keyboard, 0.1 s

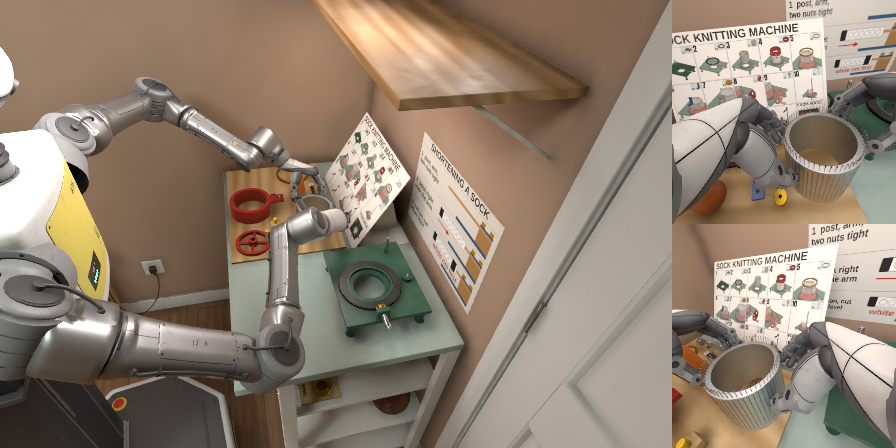R -5 784 901, -27 75 60, 91 0 41, 51, tips 13 14 134, 24 82 135, 6 82 135, -11 78 131. L -51 782 1003, 20 87 -45, -92 0 -39, 52, tips 13 -15 134, 24 -85 135, 6 -82 135, -11 -81 131. Base. Camera 898, 3 66 75, 100 -4 0

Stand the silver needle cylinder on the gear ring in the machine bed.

R> x15 thumb 0 -2 0 L> x17
